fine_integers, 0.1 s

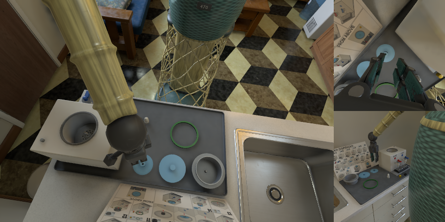R 815 -99 140, -1 0 -100, -83 -56 1, 33. Base. Camera 919 -3 708, -46 -6 -88, -24 97 6
81493,-9926,14005,27693,-14702,-80,3265,0,0,0

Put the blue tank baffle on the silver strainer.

82083,-9200,9263,27837,-14469,-28,3267,7,2,0
